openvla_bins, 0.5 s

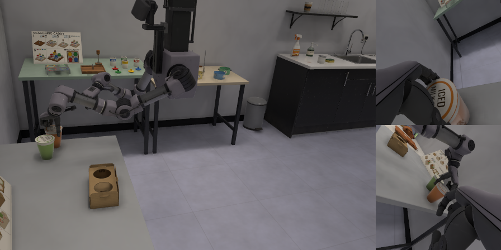R -590 -93 1860, -33 94 14, -22 7 -97, 16, tips 15 25 108, 23 68 110, 5 44 75, -11 40 66, -27 37 60. L -693 27 1627, -12 89 45, 72 39 -57, 89, tips 15 6 124, 26 -104 125, 5 -91 125, -11 -40 66, -27 -37 60. Base. Camera 855, 9 -90 -42

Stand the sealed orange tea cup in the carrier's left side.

128 128 128 128 128 128 42 128 128 128 128 128 128 128 128 128 128 128 128 128 128 128 128 128 128 128 128 128 170 128 114 129 128 137 130 128 128 127 128 128 124 128 128 125 128 128 128
